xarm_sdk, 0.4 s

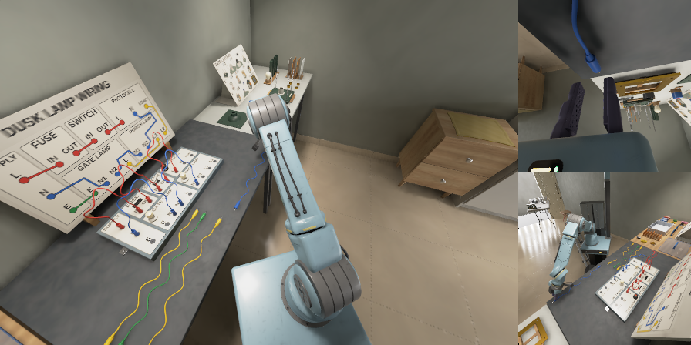R 748 -75 46, 38 -28 -88, 60 80 0, 27. Base. Camera 15 165 678, 63 -17 -76, -26 -97 0
arm.set_servo_cartesian([747.7, -74.9, 46.1, 180.0, 28.3, 143.2])
arm.set_gripper_position(316)
base.move(0.0, 0.0, 0.0)

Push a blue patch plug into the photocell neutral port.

arm.set_servo_cartesian([745.9, -75.1, 22.2, 180.2, 27.9, 143.3])
base.move(-0.2, -0.1, 0.0)
